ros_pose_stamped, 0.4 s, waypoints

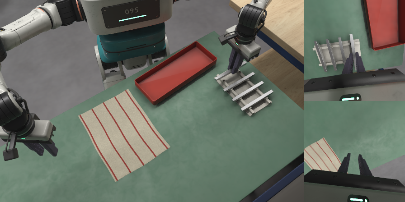R 542 -357 996, 0 0 -100, -31 -95 0, 32. L 347 338 913, 0 -1 -100, -95 -30 1, 11. Camera 922 -88 1763, -52 9 -85, 24 97 -5
right_pose: {position: {x: 0.5418, y: -0.3573, z: 0.9963}, orientation: {x: -0.988, y: 0.157, z: 0.000, w: 0.001}}
right_gripper: {position: 0.0319}
left_pose: {position: {x: 0.3471, y: 0.3377, z: 0.9129}, orientation: {x: 0.807, y: -0.591, z: 0.001, w: 0.004}}
left_gripper: {position: 0.0113}

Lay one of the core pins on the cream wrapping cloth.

right_pose: {position: {x: 0.5418, y: -0.3575, z: 0.9960}, orientation: {x: -0.988, y: 0.157, z: 0.002, w: -0.003}}
left_pose: {position: {x: 0.3630, y: 0.2442, z: 0.9403}, orientation: {x: 0.807, y: -0.590, z: 0.001, w: -0.002}}
left_gripper: {position: 0.0000}
